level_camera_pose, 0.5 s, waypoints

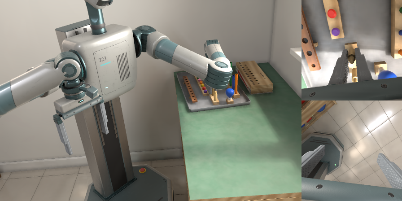R -271 546 785, 0 100 0, -73 0 -68, 128. L 259 782 1481, 0 100 0, 100 0 6, 17. Base. Camera 833, -6 48 88, 99 12 0
R432636446500600500427500432128 L565696620500600500600500506017 B500500500

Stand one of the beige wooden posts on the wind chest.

L572666621500600500600500504000
